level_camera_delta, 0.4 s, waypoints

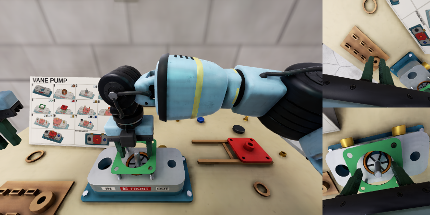R -74 290 225, 1 100 2, 100 -1 1, 68. L -386 223 206, 0 100 1, 87 0 50, 14. Base. Camera 408, 0 51 86, 100 0 0

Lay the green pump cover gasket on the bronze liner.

R503516495498501501508 L500500500 B500500500
